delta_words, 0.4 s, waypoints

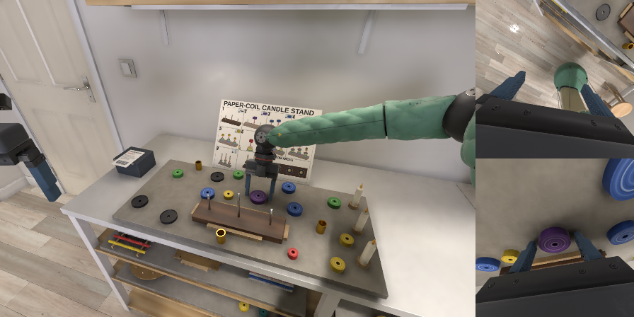R 77 550 597, -12 92 -38, 95 0 -30, 75. L -376 259 282, 0 100 0, 100 0 4, 110. Camera 586, 0 55 83, 100 0 0

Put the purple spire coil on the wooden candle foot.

R left 1 up 1 tipaway 0 close 26 L right 0
